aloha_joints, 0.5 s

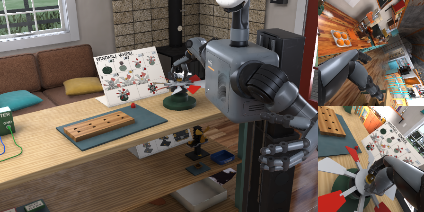R joints -36 18 80 120 61 -91 -21, 69 -667 153, -1 1 -100, 83 -56 -1, 33, tips 17 23 123, 26 73 125, 6 71 125, -13 41 66. L joints -44 17 83 124 -70 65 -117, 235 530 408, 89 -45 -1, -42 -84 34, 96, tips 17 13 122, 29 -106 124, 6 -107 125, -18 -107 121. Torso joints 678. Base. Camera 623 1163 772, -21 -90 -38, -97 24 -3
[-0.762, 0.295, 1.441, 2.166, -1.228, 1.127, -2.042, 1.00, 0.017, 0.013, 0.122, 0.029, -0.106, 0.124, 0.006, -0.107, 0.125, -0.018, -0.107, 0.121, -0.626, 0.306, 1.398, 2.096, 1.073, -1.580, -0.366, 0.34, 0.017, 0.023, 0.123, 0.026, 0.073, 0.125, 0.006, 0.071, 0.125, -0.013, 0.041, 0.066, 0.678, 0.000, 0.000, 0.000]

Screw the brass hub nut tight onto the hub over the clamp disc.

[-0.763, 0.294, 1.442, 2.168, -1.229, 1.127, -2.040, 1.00, 0.017, 0.013, 0.122, 0.029, -0.106, 0.124, 0.006, -0.107, 0.125, -0.018, -0.107, 0.121, -0.639, 0.338, 1.420, 2.046, 1.182, -1.597, -0.490, 0.28, 0.018, 0.026, 0.123, 0.026, 0.070, 0.125, 0.006, 0.068, 0.124, -0.013, 0.041, 0.067, 0.678, 0.000, 0.000, 0.000]
